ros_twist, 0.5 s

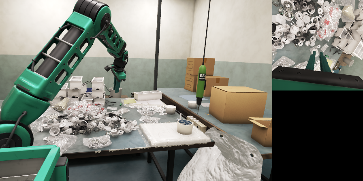R 905 -421 967, 49 6 -87, 82 31 49, 18. Camera -236 -325 1197, 96 -20 -20, -20 -98 3

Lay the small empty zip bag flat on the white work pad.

twist: {linear: {x: 0.157, y: 0.016, z: -0.054}, angular: {x: 0.41, y: 0.04, z: -0.56}}
gripper: {position: 0.018}
